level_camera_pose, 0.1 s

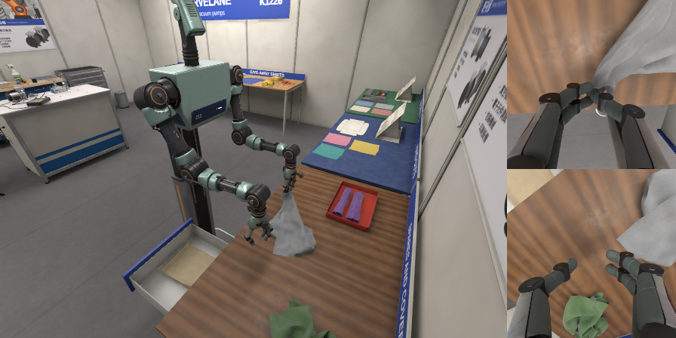R 10 763 635, 0 100 0, 85 0 52, 42, tips 0 -30 146, 12 29 147, -12 29 147. L 188 801 1023, 0 100 0, -64 0 -77, 0, tips 0 6 144, 12 -6 146, -12 -5 145. Base. Camera 1716, -1 55 84, 100 2 0
R502691409500600500585500552042t500500500i500500500m500500500 L547700506500600500436500423000t500500500i500500500m500500500 B500500500

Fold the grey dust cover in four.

L545700505t500477486i500518490m500515492 B503507500
